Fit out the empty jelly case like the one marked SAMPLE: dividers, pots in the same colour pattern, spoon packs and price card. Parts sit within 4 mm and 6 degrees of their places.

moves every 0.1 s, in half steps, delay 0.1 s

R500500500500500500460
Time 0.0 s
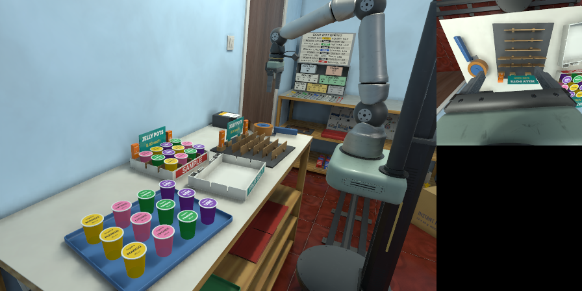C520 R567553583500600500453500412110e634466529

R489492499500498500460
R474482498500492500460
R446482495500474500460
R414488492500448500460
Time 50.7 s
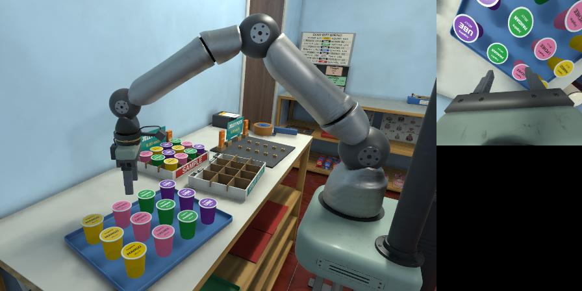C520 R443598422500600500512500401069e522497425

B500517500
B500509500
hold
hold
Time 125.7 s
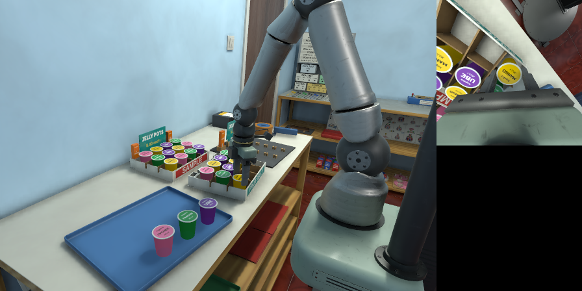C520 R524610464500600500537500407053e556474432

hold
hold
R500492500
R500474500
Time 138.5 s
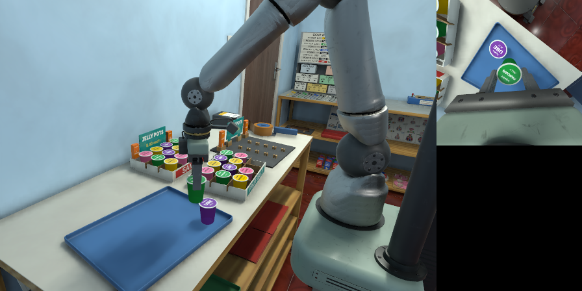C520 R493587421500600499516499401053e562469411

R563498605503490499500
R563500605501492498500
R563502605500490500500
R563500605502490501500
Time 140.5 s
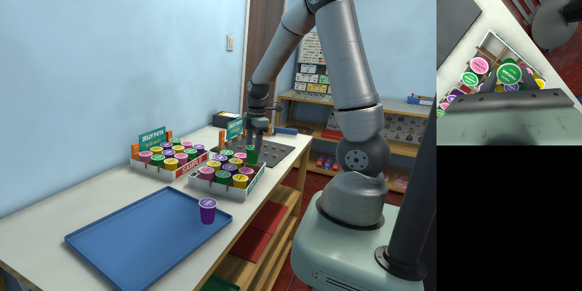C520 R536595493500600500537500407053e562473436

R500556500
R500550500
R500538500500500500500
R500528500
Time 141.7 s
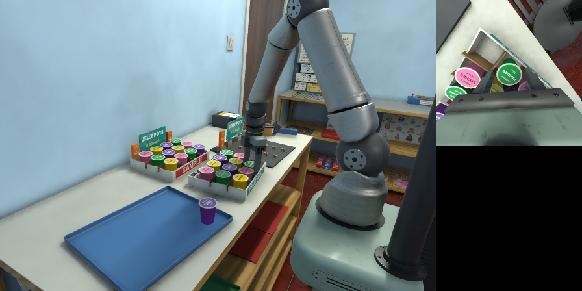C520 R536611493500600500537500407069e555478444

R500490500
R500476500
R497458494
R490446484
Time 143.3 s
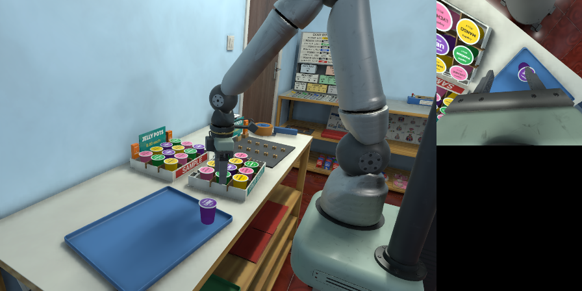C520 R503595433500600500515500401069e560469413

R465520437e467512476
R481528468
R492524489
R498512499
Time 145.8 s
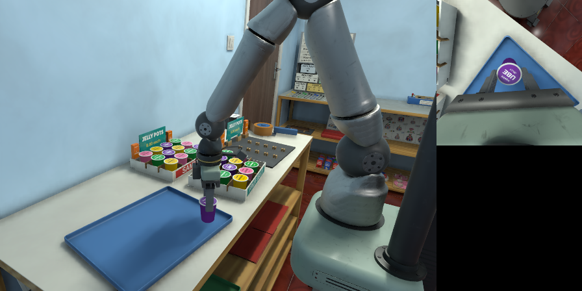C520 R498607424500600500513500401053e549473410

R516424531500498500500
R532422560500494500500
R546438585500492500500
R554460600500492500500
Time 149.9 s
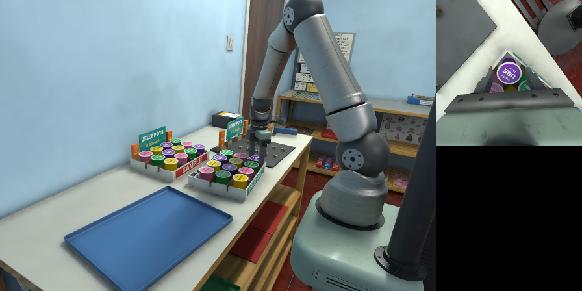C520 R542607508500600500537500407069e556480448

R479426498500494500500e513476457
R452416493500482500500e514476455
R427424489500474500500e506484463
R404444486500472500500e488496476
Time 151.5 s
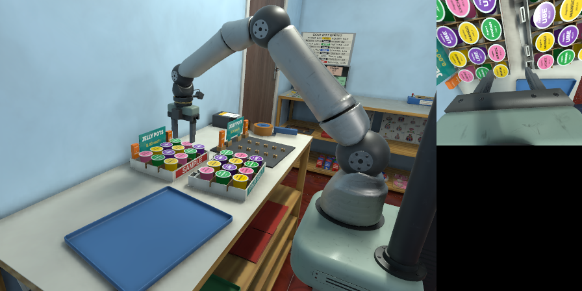C520 R472589496501600500584499446069e531492441

hold
R500500500
hold
R500500500 B500497500
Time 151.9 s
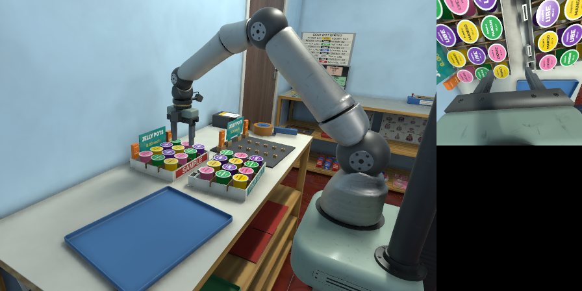C520 R471590496500600500584500446069e531492442

B500489500
B500478500
B500467500
B500457500
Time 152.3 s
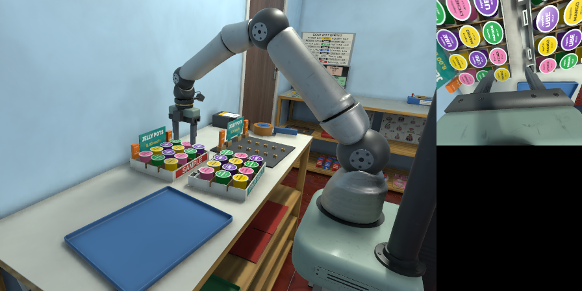C520 R474590502500600500584500446069e536492449

B500448500
B500442500
B500438500
B500436500
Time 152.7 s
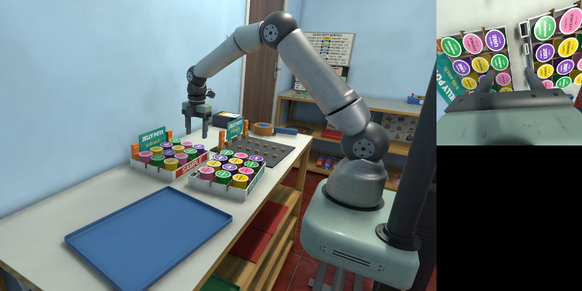C520 R486590523500600500584500446069e548492471

B500436500
B499438500
B499443500
B501449500
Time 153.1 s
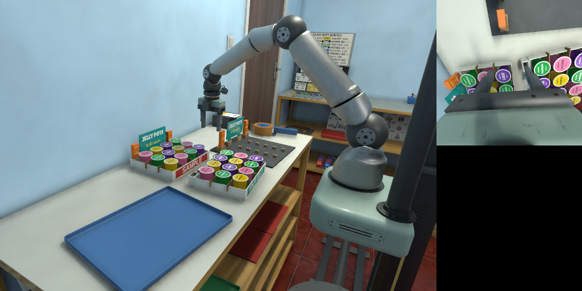C520 R500590547500600500584500446069e561492495

B501457500
B499466500
B499477500
B500489500
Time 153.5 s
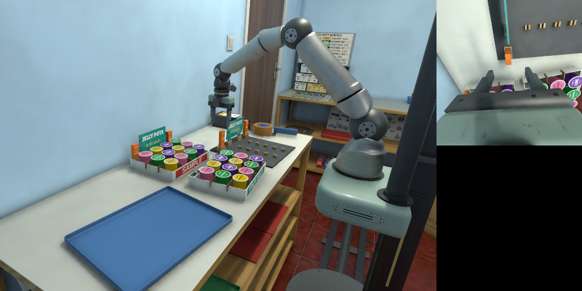C520 R508590563500600499584500446069e569492509

hold
hold
hold
hold
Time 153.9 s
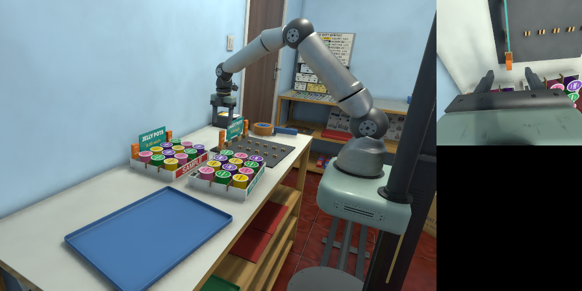C520 R508590564500600500584500446069e569492509

R500502500500500500465
R502518501
R501536503
R501550503
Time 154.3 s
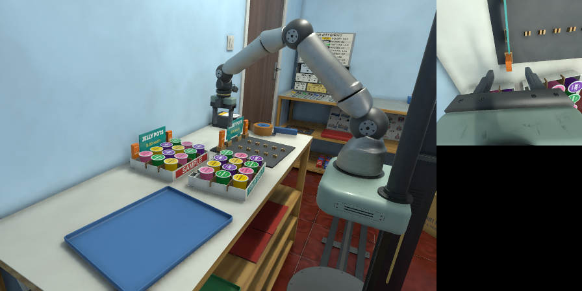C520 R509594564500600500584500446069e568493510

R502554501
R500544500
R500530500
R500516500
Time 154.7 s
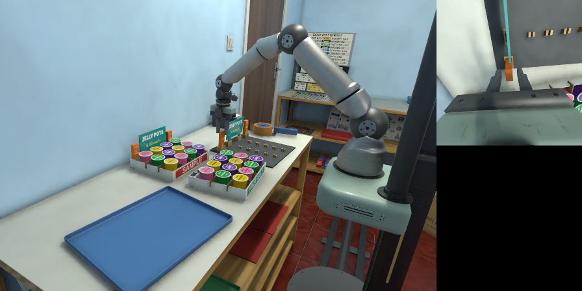C520 R509603564500600500584499446034e565497512

hold
hold
hold
R500500500500500500466
hold
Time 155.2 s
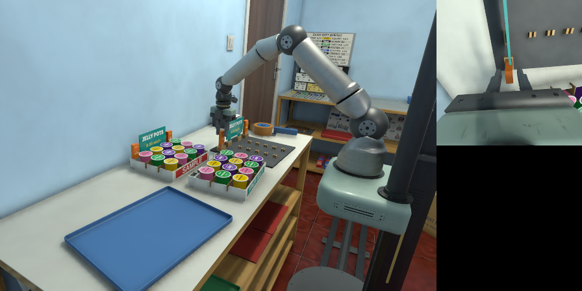C520 R509604564500600500584500446026e565497512

hold
hold
R500492500
R498476499
R499454497
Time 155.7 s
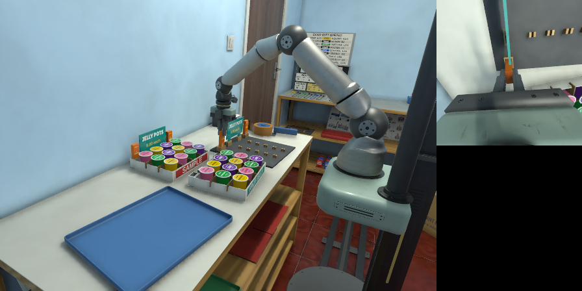C520 R509603564500600499584499446014e566496512

R498436495
R492428476
R482428443500496500500
R475440413500494500500
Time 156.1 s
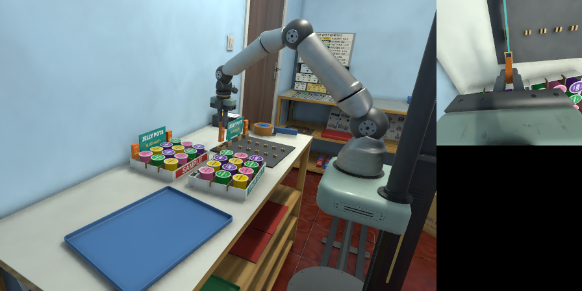C520 R507589560500600500584500446014e570489506

R469460394500494500500e508472441
R466480388498494499500e501480442
R465492385498492499500
R467496386500492500500
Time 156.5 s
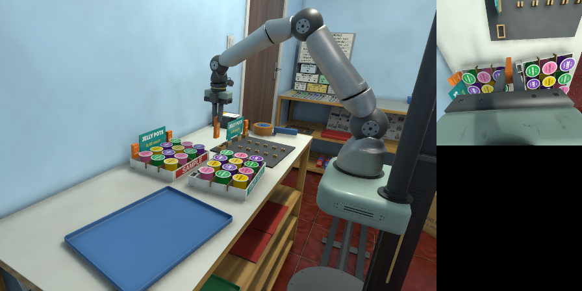C520 R501581537500600499587500451014e571484494

R465498385500494500500
R464500382500494500500
R465502385500494500500
R466502383500492500500
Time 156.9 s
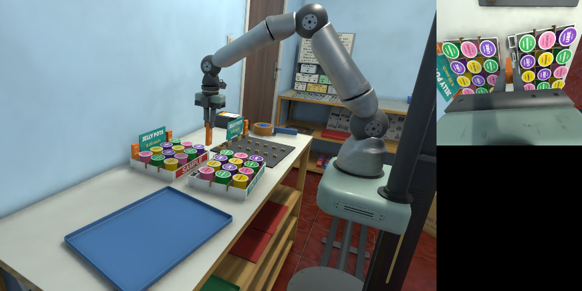C520 R493581511500600500589500455014e570483484

R465502385498492499500
R467506390498494499500e483512455
R471512404500496500500
R479520428
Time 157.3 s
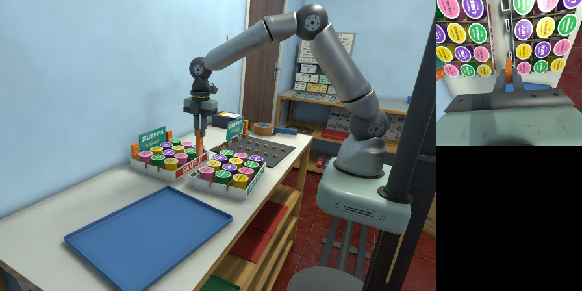C520 R486582487501600500592499460014e567486475

R488528462
R496526487
hold
R500502500
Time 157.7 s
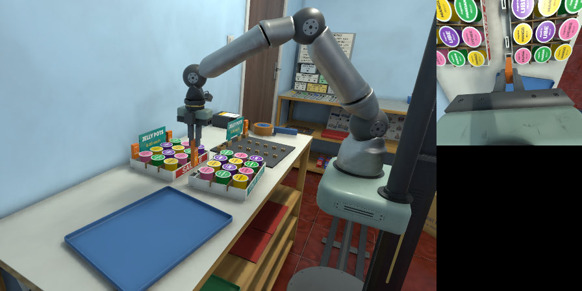C520 R484587479501600500592499460014e564488473

hold
hold
R498514499
R497528501
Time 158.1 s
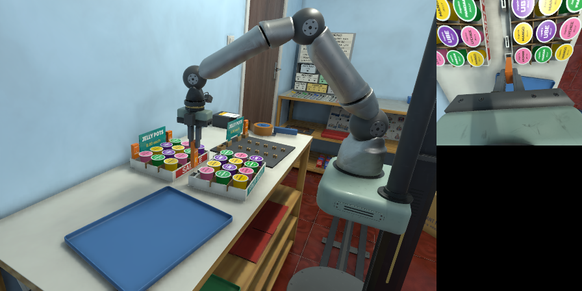C520 R484588479500600500592500460014e564488473

R497532501
R500526500
R501516498
hold
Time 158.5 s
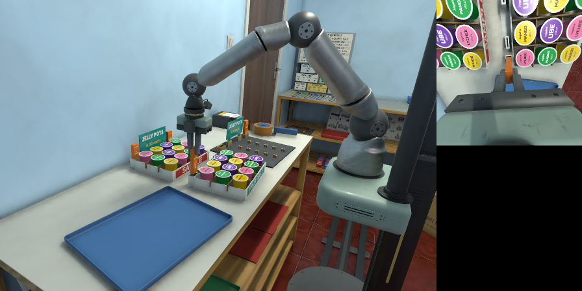C520 R483594479500600500592499460014e562490473

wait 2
R500502500
R500504500
R500508500
R500510500
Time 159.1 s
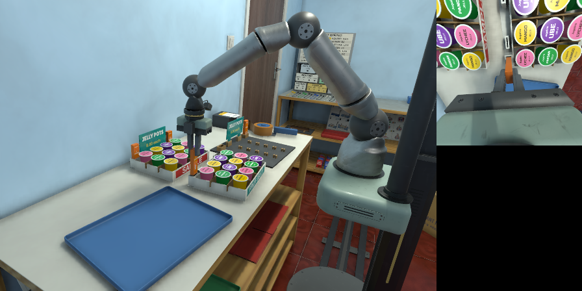C520 R483594479500600500592500460014e561491473

R500512500
R500512500
R500512500
R500512500
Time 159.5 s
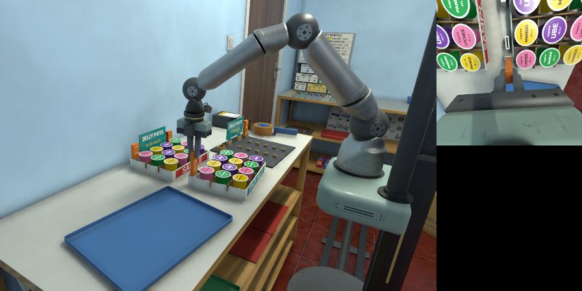C520 R483597479500600500592500460014e560492473

R500512500
R500510500
R500510500
R500512500
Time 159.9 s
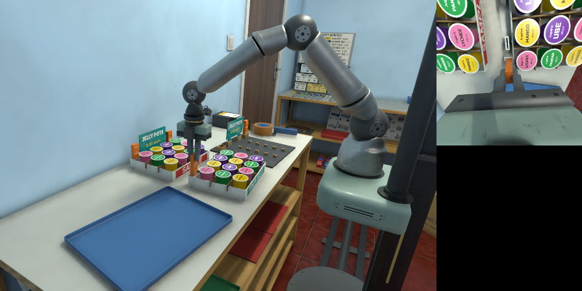C520 R483599479500600500592500460014e559493473

R500512500
R500510500
R500510500
R500512500
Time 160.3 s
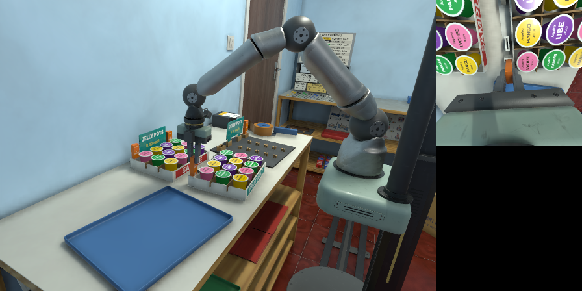C520 R483602479500600500592499460014e558494473

R500512500
R500512500
R500508500
hold
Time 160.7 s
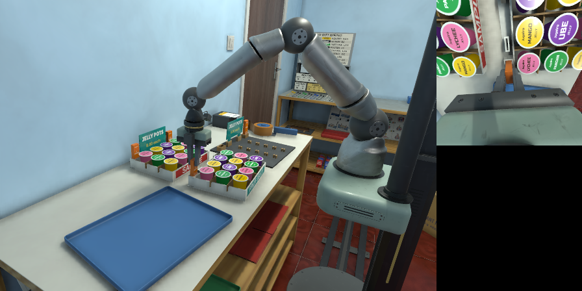C520 R483604479500600500592499460014e557495473

hold
R500500500500498500520
hold
hold
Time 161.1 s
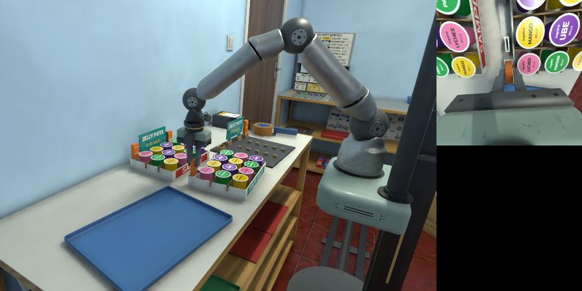C520 R483605479500600500592499461034e557495473

hold
R500492500
R500476500
R501454503
R503438508
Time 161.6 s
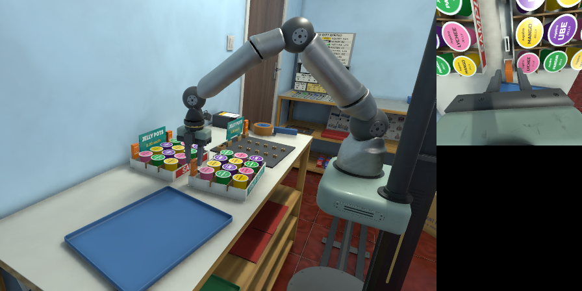C520 R483601479500600500592499461034e560492474

R512430529500502500500
R528434564e540466519
R540448593500504500500
R545468604500504500500
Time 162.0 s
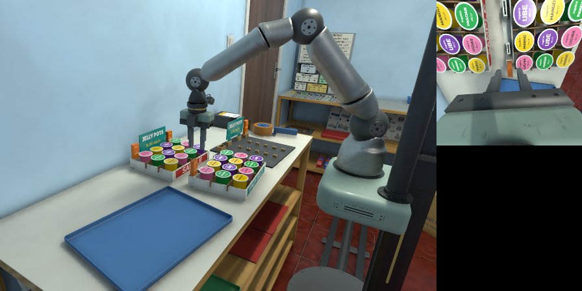C520 R488586489500600500592500460034e568485478

R547486613500504500500
R548496615500504500500
R549500613500504500500
R549500613501504498500
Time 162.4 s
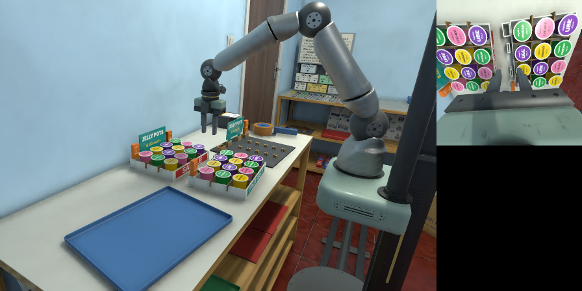C520 R498583514500600499590500457034e574482488

R549500613501504498500
R549500613500504500500e509502539
R549500613500504500500
R547502613500506500500
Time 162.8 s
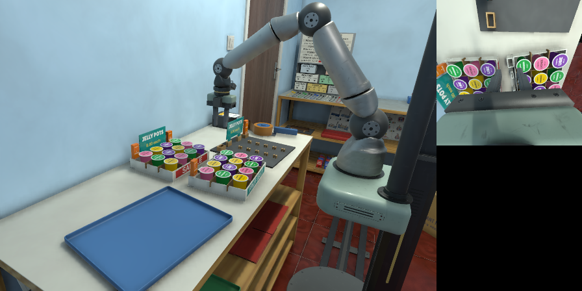C520 R509583539500600499589500454034e576482497

R548502615
R549500613500504500500
R549500613501504498500
R549500613503504499500
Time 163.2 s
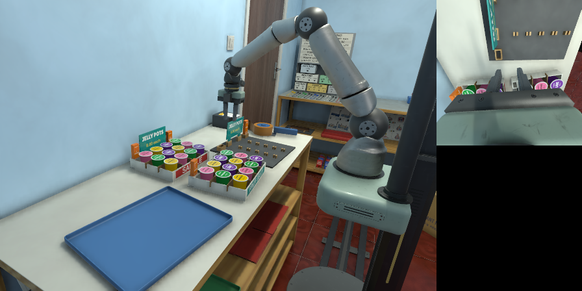C520 R519584564500600499587499451034e577486509

R549500613502504501500
R547500613500506500500e502532557
R547502614500506500500e498538560
R547504613
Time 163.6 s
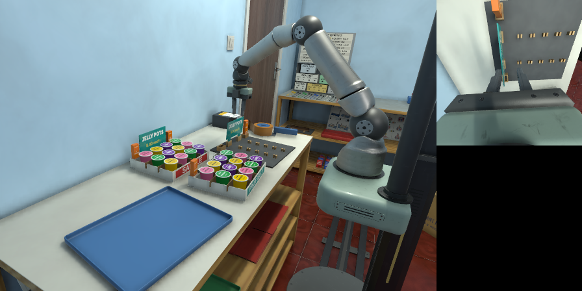C520 R530584589500600499585499448034e578493522

R548508608502504501500
R542514596
R530522572
R516528538500500500500
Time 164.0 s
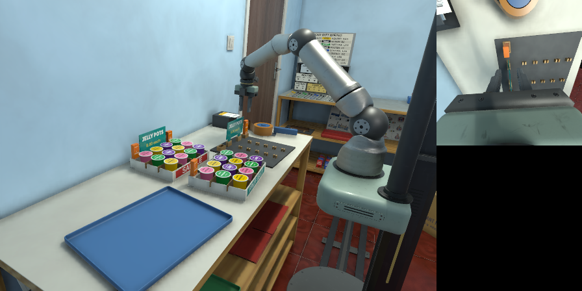C520 R540586612500600500584500446034e580502536

R504526513
R501512503
hold
hold
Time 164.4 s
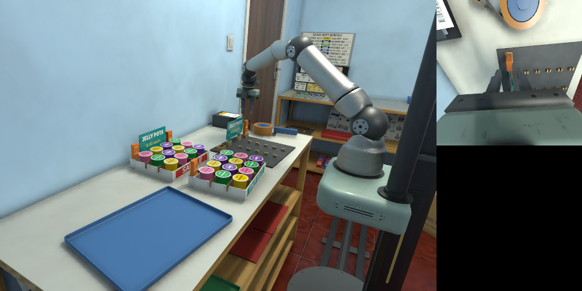C520 R541590615500600499584500446034e580505538

hold
hold
R498518499
R498538499
R499552497
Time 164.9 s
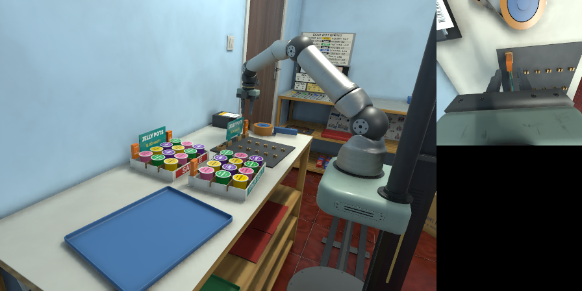C520 R541593615500600500584500446034e579506539

R500552500
R500544500
R500532500
R500516500
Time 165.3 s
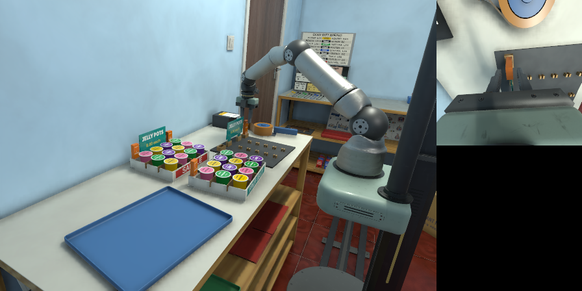C520 R541603615500600499584499446034e578509540

hold
hold
hold
R500498500500500500466
hold
